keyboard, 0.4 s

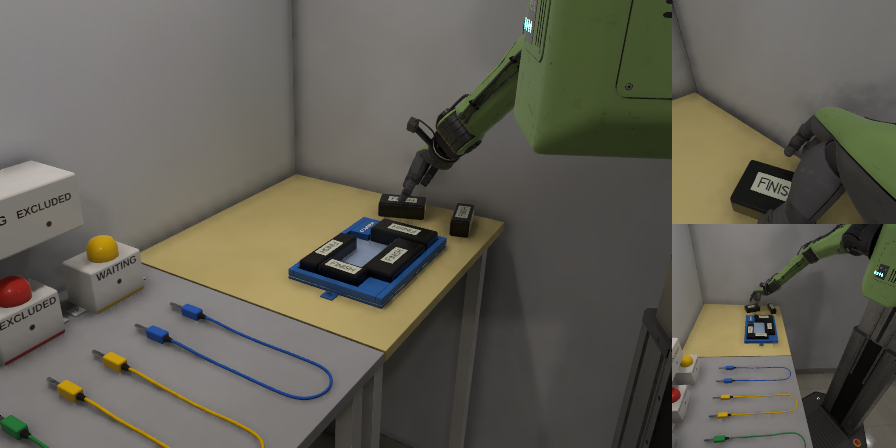R 151 490 1241, -45 89 10, 20 0 98, 49, tips 15 3 125, 15 90 126, 6 44 74, -10 40 66. Base. Camera 546, 0 42 91, 100 -1 0

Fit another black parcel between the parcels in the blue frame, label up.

> f16 j1 x6 thumb 0 7 0 index 0 -7 0
